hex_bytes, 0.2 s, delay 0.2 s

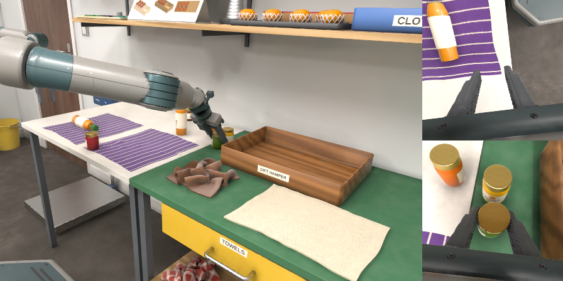R 48 493 1295, 39 79 47, 77 0 -64, 51. L -751 382 1468, 1 100 0, -65 0 -76, 45. Base. Camera 529, 1 36 93, 100 -3 0

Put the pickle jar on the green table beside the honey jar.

7F97F48098008008007B9800800800800800800A69800800800
